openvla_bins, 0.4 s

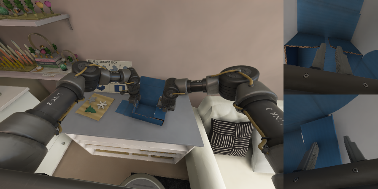R 168 105 740, 10 39 92, 95 23 -20, 56. L -48 73 796, 4 62 78, 32 -75 58, 22. Base. Head 6 45. Camera 696, 0 -70 -71

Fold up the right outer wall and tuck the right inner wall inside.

128 129 128 128 128 128 130 128 128 128 128 128 128 56 128 128 128 128 128
